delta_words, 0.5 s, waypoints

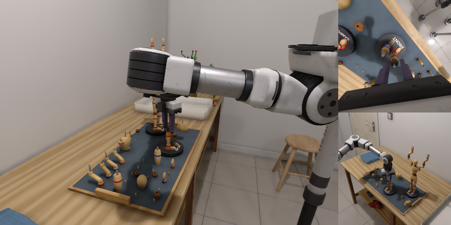R 1 352 798, 2 100 0, 65 -1 -76, 30. Base. Camera 486, 0 34 94, 100 -1 0

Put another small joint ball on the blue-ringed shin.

R left 52 up 37 away 14 tipaway 1 ccw 14 tipright 1
